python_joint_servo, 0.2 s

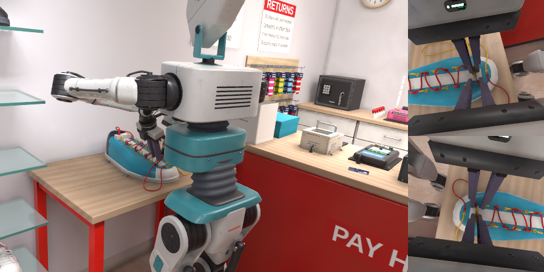R joints 96 37 -116 126 72 -54 -4, 364 -64 871, 13 27 -95, 98 10 16, 7. L joints 85 29 -107 124 59 -54 18, 359 -19 870, 18 -41 -89, -98 -10 -16, 20. Torso joints 383. Base. Camera -769 788 1357, 70 -67 -26, -67 -74 10
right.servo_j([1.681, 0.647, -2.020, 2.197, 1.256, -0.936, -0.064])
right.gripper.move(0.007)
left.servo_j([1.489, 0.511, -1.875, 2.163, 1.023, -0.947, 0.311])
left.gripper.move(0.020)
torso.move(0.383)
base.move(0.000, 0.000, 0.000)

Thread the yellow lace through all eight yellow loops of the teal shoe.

right.servo_j([1.680, 0.619, -2.012, 2.122, 1.300, -0.944, -0.121])
right.gripper.move(0.000)
left.servo_j([1.506, 0.567, -1.882, 2.132, 1.081, -0.906, 0.213])
